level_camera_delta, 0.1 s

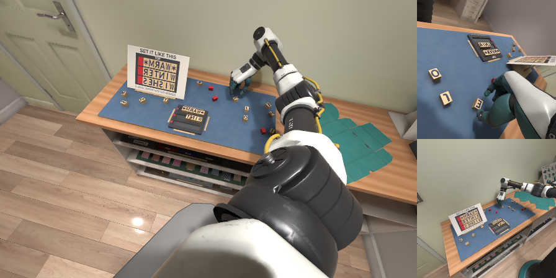R 171 510 604, 0 100 0, -95 0 -31, 19, tips 15 23 124, 15 71 125, 7 44 74, -10 40 66, -22 39 59. Base. Head -47 52. Camera 567, 6 83 56, 100 -7 0

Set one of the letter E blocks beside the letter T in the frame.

R500510500500500500501t500501500i500500500m500500500r500500499l500500500 B500500500
